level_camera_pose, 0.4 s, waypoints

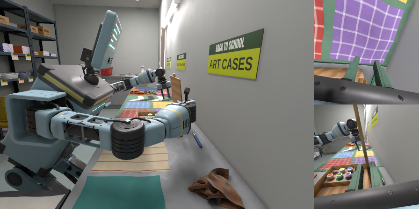R 133 194 871, 0 -1 100, 98 -18 0, 16. L 80 255 1317, 25 97 1, 97 -25 7, 34. Base. Camera 398, 0 23 97, 100 -2 0
R533548468500499600598482500016 L520564579525597501597475507034 B500500500

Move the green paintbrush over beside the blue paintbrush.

R527550467496499600594467503016
